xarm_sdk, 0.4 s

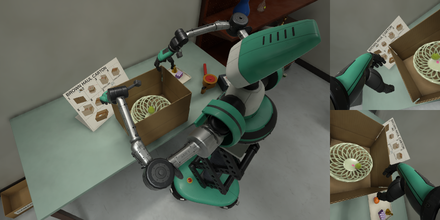R 487 -27 327, -4 -15 -99, 75 65 -13, 58, tips 15 10 124, 24 84 126, 7 84 126, -10 41 66, -22 39 59. L 471 365 359, 1 0 -100, -99 17 -1, 75, tips 15 -1 125, 21 -92 125, 4 -91 126, -13 -93 121, -27 -94 107. Base. Camera -81 662 1104, 38 -46 -80, -77 -64 1
right.set_servo_cartesian([486.6, -27.3, 327.3, -172.7, 4.7, 131.4])
right.set_gripper_position(517)
right.move_thumb(15.1, 10.4, 124.4)
right.move_index(23.7, 84.0, 125.6)
right.move_middle(6.5, 83.5, 125.5)
right.move_ring(-9.7, 40.5, 65.6)
right.move_little(-21.6, 39.4, 59.2)
left.set_servo_cartesian([471.1, 364.9, 358.8, -179.4, 0.2, -99.8])
left.set_gripper_position(668)
left.move_thumb(15.0, -1.4, 124.5)
left.move_index(21.3, -92.2, 125.1)
left.move_middle(4.1, -91.5, 125.6)
left.move_ring(-12.9, -92.8, 121.3)
left.move_little(-27.1, -93.6, 107.3)
base.move(0.0, 0.0, 0.0)

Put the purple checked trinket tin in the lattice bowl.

right.set_servo_cartesian([489.8, -147.7, 309.4, -174.8, 4.2, 122.5])
right.set_gripper_position(516)
right.move_thumb(15.1, 10.6, 124.9)
right.move_index(23.7, 83.0, 125.6)
right.move_middle(6.5, 83.6, 125.5)
right.move_ring(-9.7, 40.5, 65.2)
right.move_little(-21.3, 39.3, 58.6)
left.set_servo_cartesian([470.8, 365.3, 358.9, -179.4, 0.2, -99.8])
left.move_thumb(15.0, -1.5, 124.5)
left.move_index(21.3, -92.4, 125.1)
left.move_middle(4.1, -91.7, 125.7)
left.move_ring(-12.9, -93.0, 121.3)
left.move_little(-27.2, -93.7, 107.2)
base.move(0.1, 0.0, 0.0)
